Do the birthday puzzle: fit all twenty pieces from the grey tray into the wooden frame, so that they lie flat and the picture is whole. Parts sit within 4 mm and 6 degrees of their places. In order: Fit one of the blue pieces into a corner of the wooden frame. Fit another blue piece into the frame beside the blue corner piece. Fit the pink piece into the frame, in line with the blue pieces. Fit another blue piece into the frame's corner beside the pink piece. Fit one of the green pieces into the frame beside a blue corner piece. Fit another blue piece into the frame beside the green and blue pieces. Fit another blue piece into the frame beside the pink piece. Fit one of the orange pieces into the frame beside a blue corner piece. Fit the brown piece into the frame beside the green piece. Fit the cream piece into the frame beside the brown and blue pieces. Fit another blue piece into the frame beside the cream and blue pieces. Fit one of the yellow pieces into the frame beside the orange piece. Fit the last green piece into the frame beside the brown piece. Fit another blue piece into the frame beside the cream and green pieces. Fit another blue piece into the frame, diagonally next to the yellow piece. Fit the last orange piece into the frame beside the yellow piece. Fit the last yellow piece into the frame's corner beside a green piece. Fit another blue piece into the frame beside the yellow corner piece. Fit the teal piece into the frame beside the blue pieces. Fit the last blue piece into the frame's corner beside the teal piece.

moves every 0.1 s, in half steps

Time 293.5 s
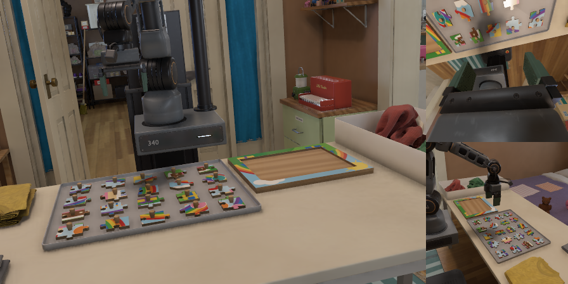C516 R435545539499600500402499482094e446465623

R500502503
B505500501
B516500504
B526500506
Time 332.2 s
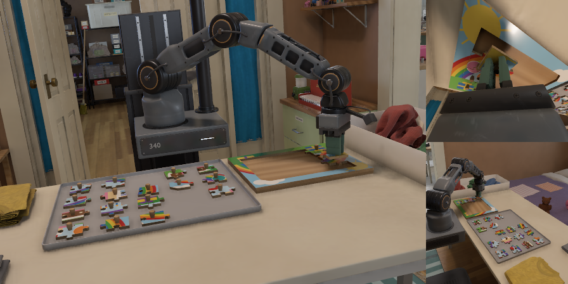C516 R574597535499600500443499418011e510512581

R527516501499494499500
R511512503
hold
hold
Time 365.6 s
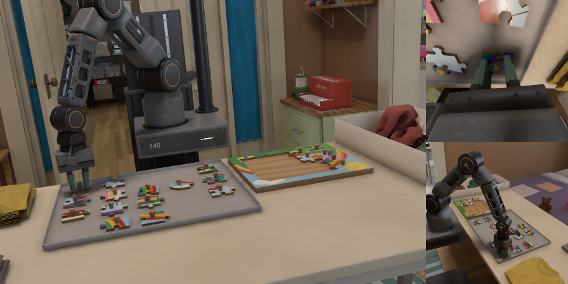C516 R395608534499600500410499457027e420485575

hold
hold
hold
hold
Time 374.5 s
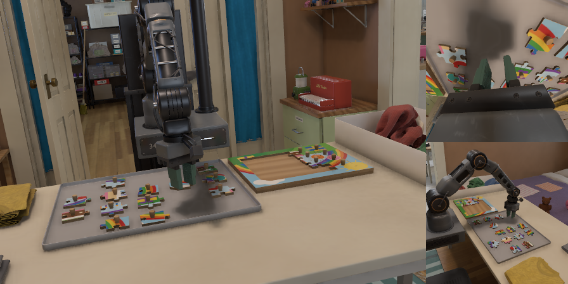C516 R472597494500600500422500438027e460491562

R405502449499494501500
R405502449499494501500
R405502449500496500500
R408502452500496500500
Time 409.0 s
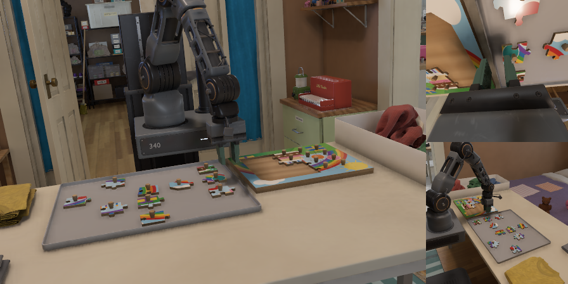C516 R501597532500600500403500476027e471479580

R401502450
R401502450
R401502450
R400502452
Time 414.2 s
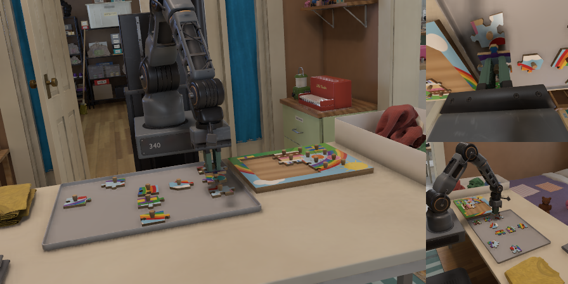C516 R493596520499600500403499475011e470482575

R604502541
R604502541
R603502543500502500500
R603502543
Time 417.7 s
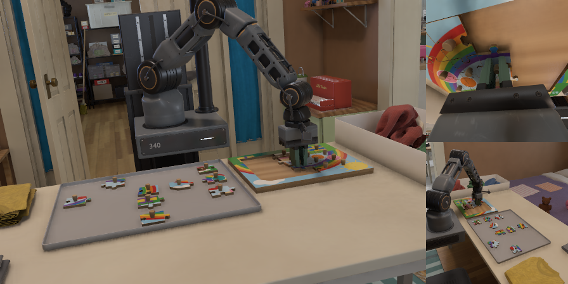C516 R550606541500600500403500476011e500497582

hold
hold
hold
hold
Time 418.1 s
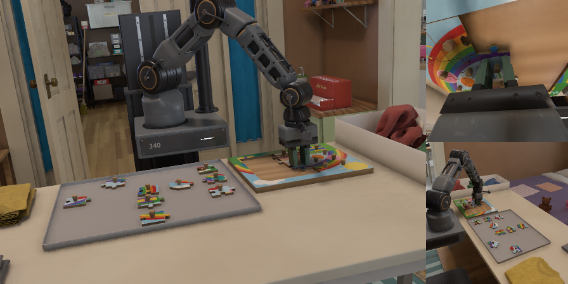C516 R550606541500600500403500476022e500497582

hold
hold
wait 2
R493474502
R480450501500498500500
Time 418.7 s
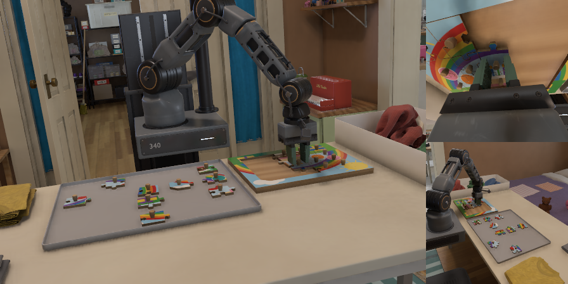C516 R550604541500600500403500476027e499495583

R446454493500494500500
R413476484500492500500
R398490480500490500500
R393496482500488500500
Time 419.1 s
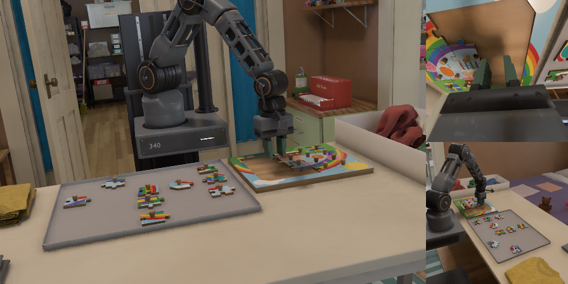C516 R530597537500600500405500469027e489486583

R393500482500486500500
R393502482499484501500
R393502482499484501500
R395502480500484500500
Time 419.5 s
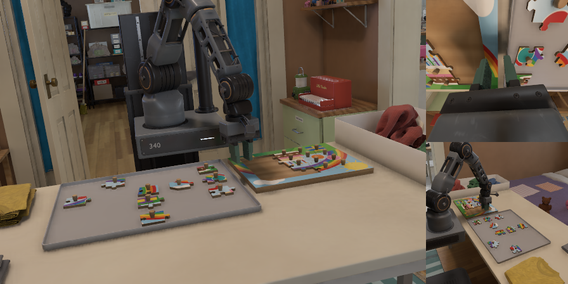C516 R507597533500600500409500458027e477481581

R393502479500484500500
R392502480499484501500
R393500482500484503500
R395500480500484503500
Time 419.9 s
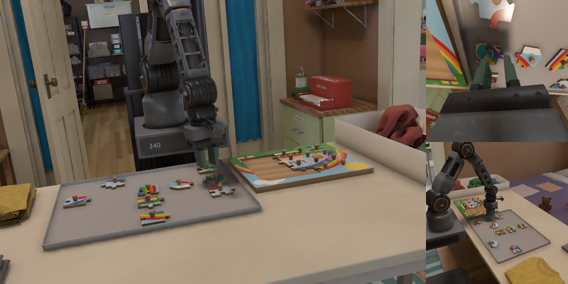C516 R484597528500600500415500447027e466478579

R393502479499484501500
R393502479499486501500
R395502480500488500500
R399504481500488500500
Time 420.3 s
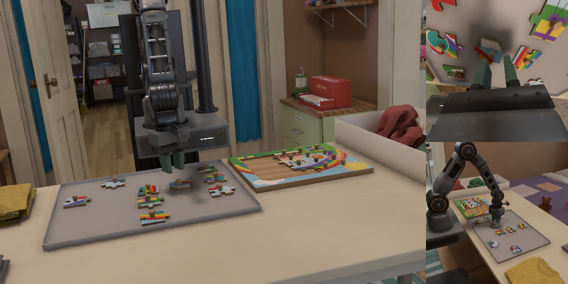C516 R461597524501600500421500439027e455477577

R410508484499490501500
R426512488500492503500
R450516491
R472520495
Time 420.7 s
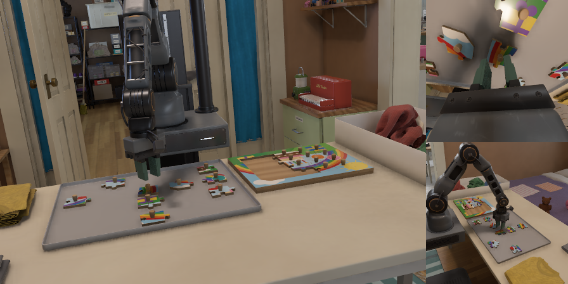C516 R447600521500600500424500435027e448479574

R487516499
hold
hold
hold
hold
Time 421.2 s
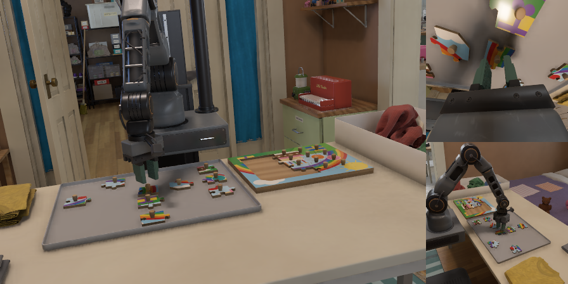C516 R446601521499600500424500435027e447480573

R499518501
R499536501
R499534501
R500522503
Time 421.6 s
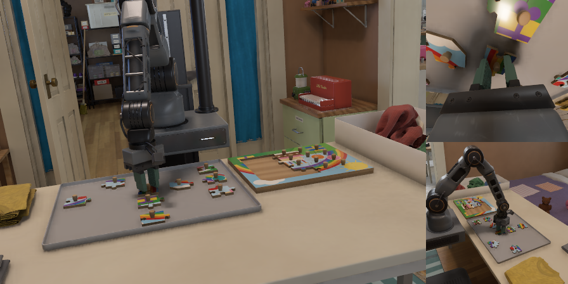C516 R446607521499600500424500435027e447483569

R499512504
hold
hold
R500500503499500499473
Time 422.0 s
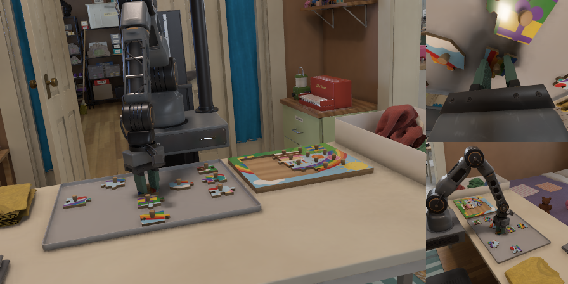C516 R446608521499600500424500435027e447484568

hold
hold
hold
hold
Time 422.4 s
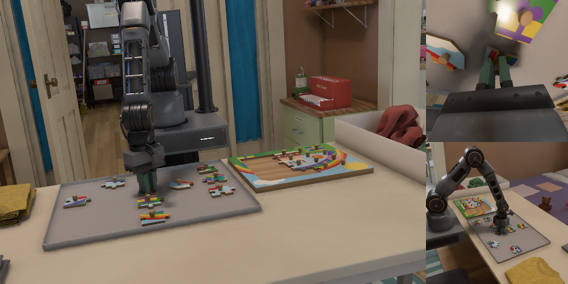C516 R446608521500600500424500435012e447484568

hold
hold
hold
R503478503500502500500
R510454504500504500500
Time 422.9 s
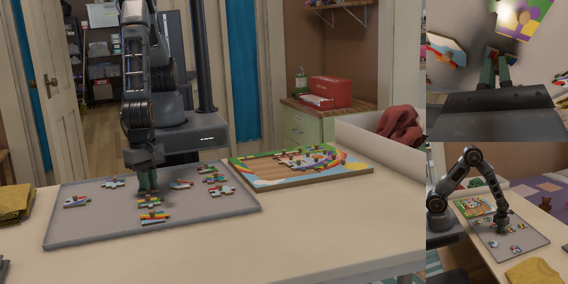C516 R446604521500600500423500436011e447483569

R538448506500514500500
R568458507500526500500
R588476509500532500500
R598492513501536499500
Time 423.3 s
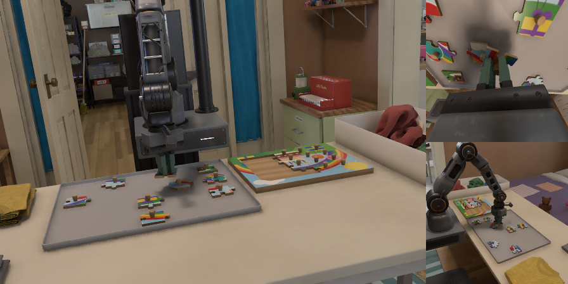C516 R459597522499600499414499449011e454478576

R602500511501540499500
R601502510500544500500
R601502510499546499500
R602502511500548497500
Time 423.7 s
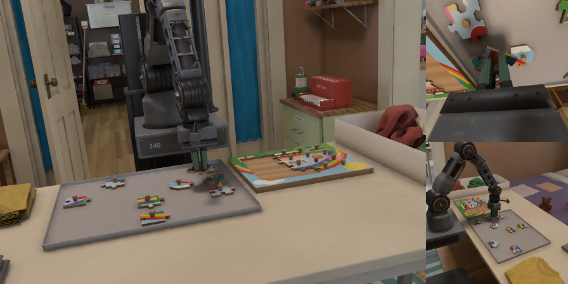C516 R484596523499600500401499484011e464479577

R604502510501550499500
R604502510500550500500
R602502511499548499500
R602502511499548499500
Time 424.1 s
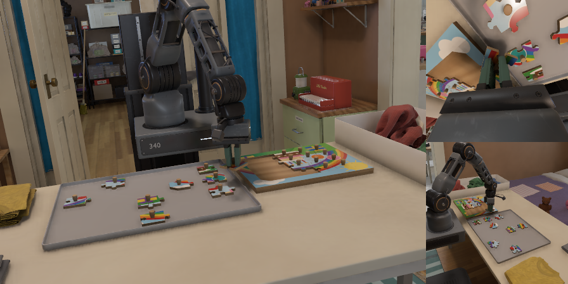C516 R504596525499600499401499517011e475482578

R601504510501548499500
R602504509501548499500
R602502509499544499500
R602502511499540499500
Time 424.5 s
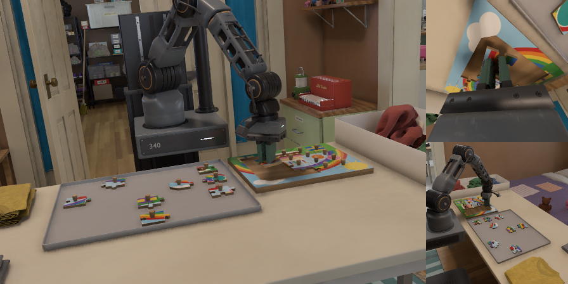C516 R526596526499600500413500550011e485488578

R598504510499538499500
R589504510500532500500
R577506509500524500500
R562510507499518499500
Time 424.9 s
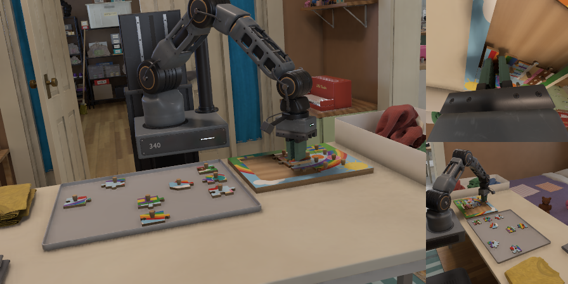C516 R548597528499600499429500571011e496496578

R541516506499510499500
R524516506
R510510504
hold
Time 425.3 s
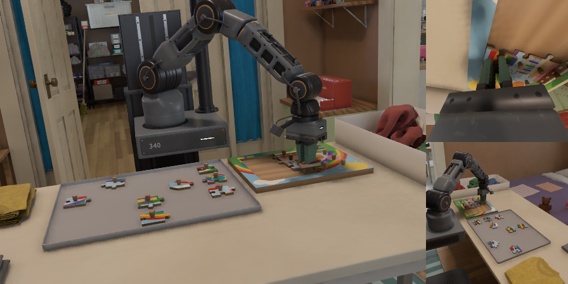C516 R553600528500600499431500573011e500500578

hold
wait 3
R499502501500502500500
hold
R499500504500500500500
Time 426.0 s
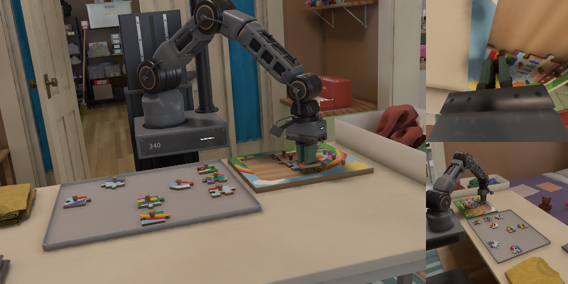C516 R553600528500600499432500573011e500500577

R499500504
R499502504
R499514501
R499524501500498500500
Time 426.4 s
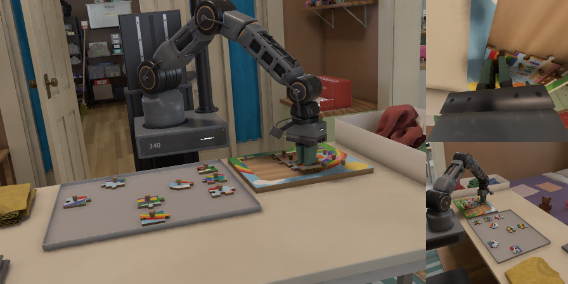C516 R553602528499600499431500573011e500501577

R499524501
R499516504
R499512504
R500510503
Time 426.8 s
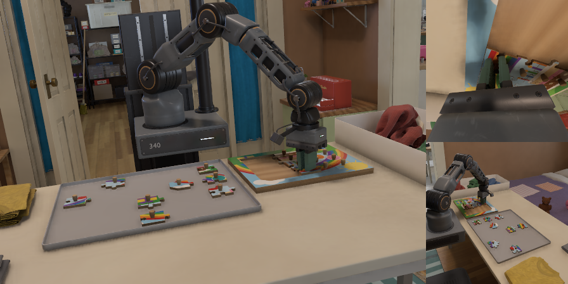C516 R553605528500600499431500572011e501503576

R499508501
R499508501
hold
R500502503
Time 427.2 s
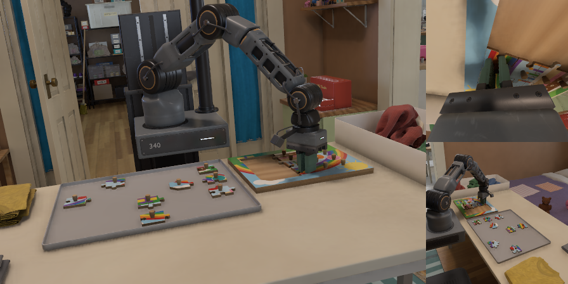C516 R553606528500600500431500572011e501504576

hold
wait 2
R499500504500498500500
R499500504500498500516
hold
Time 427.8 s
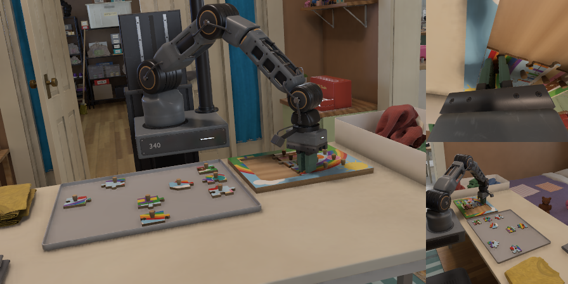C516 R553606528500600500430500572011e501504576

hold
hold
hold
hold
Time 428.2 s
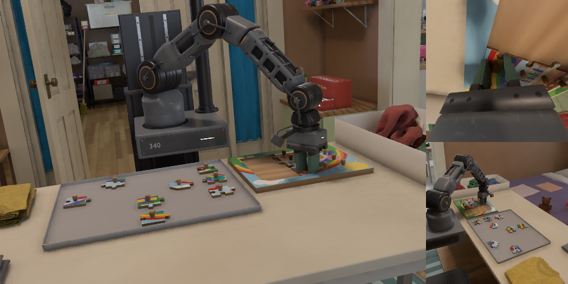C516 R553606528500600500430500572027e501504576

hold
hold
R496474504500502500500
R485452507500506500500
R454454520500520500500
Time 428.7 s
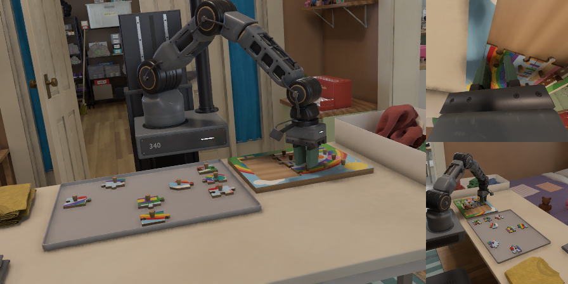C516 R552601529500600500432500573027e499500577

R424472530500534500500
R410486536500544500500
R406496538500550500500
R406502538501556501500
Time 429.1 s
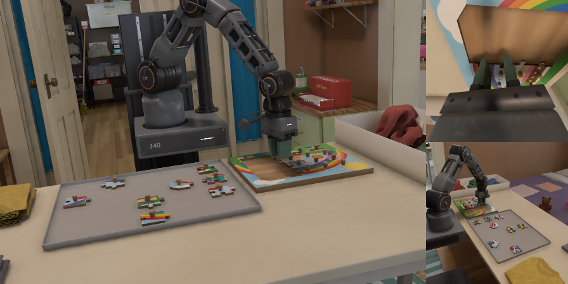C516 R534597536500600500458501591027e489487582

R406502538501558501500
R406500538499560501500
R406500538499560501500
R406502538500560500500
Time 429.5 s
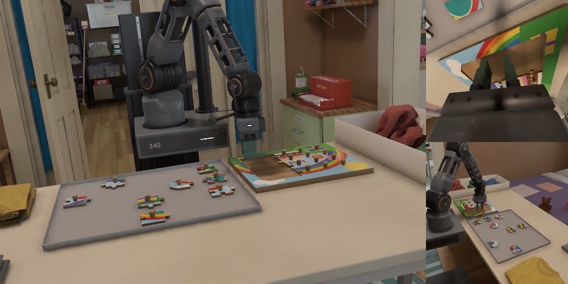C516 R516597543500600500496501600027e479479586

R408502536500558500500
R410502536501550501500
R415504535501544501500
R426506529499534501500
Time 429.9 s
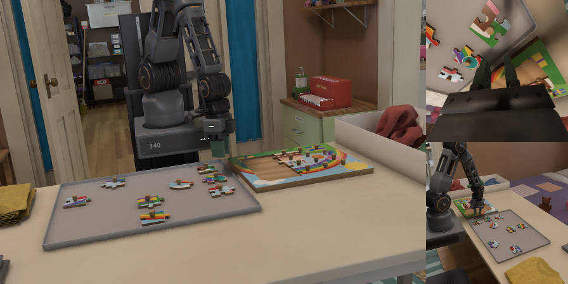C516 R494597551501600500541500591027e469473590

R440510526499524501500
R461516518501514501500
R478520509501506501500
R490516505
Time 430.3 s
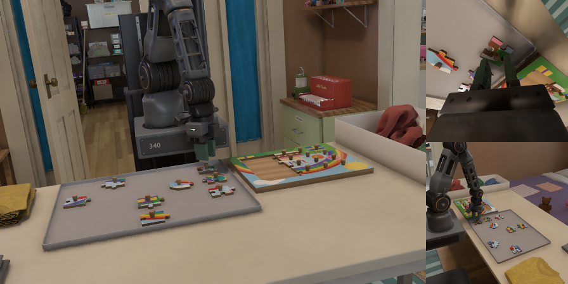C516 R485600555501600500552500586027e466473590

hold
hold
R500500503
hold
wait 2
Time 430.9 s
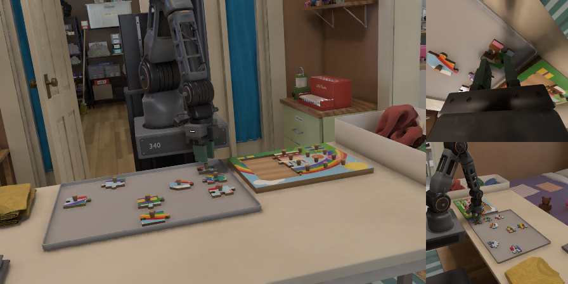C516 R484601555500600500552500586027e466473589

R500518503
R499534504497500500500
R499536504
R500524503
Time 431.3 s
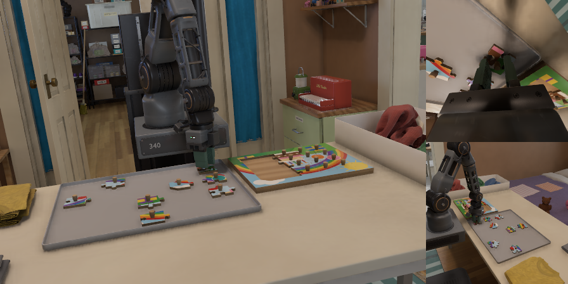C516 R484606555500600499552501586027e469476584

R500512503
hold
hold
R500500503500500500473
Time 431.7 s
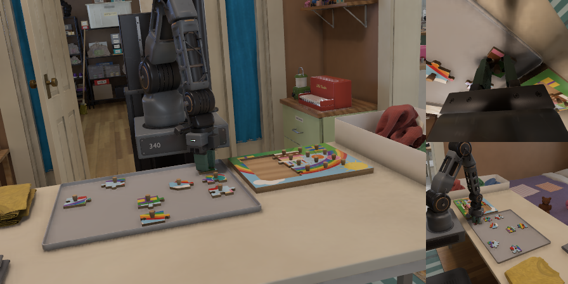C516 R484608555500600499552501586027e470477583

hold
hold
hold
hold
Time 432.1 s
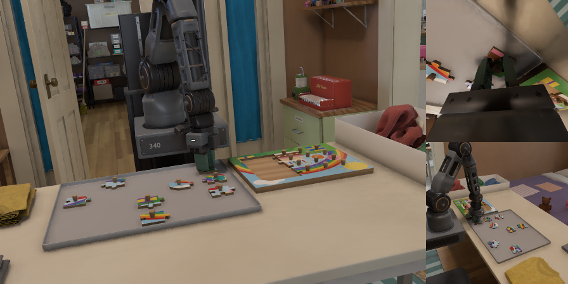C516 R484608555500600499552500586020e470477583

hold
hold
hold
hold
hold
